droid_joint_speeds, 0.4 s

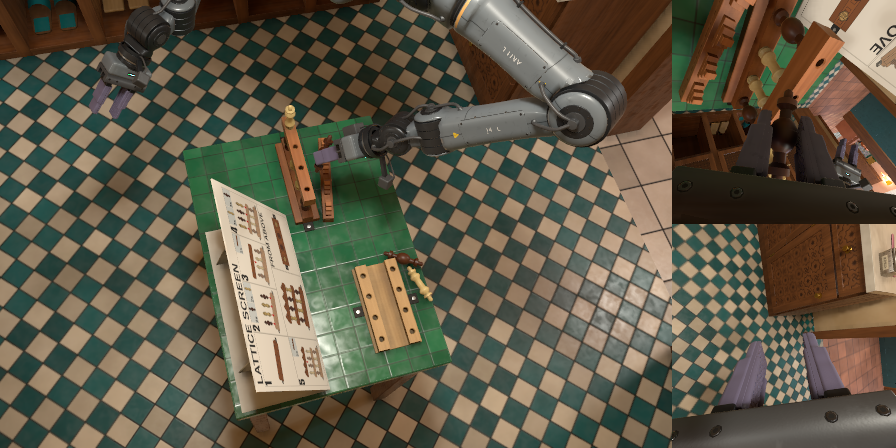R joints -18 16 -23 120 27 -52 113, 452 -209 974, 74 -4 -67, 62 -35 71, 38. L joints -19 90 -54 137 7 -11 -20, 206 221 980, 34 -59 -73, 82 -19 53, 26. Torso joints 575. Base. Camera 741 594 2156, -34 -20 -92, -66 75 8

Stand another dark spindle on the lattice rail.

[0.00, 0.00, 0.00, 0.00, 0.00, 0.00, 0.00, 0.59, 0.71, -0.61, 0.46, -0.02, -1.85, 0.20, 1.84, 1.00, 0.000, 0.000, 0.000, 0.000]
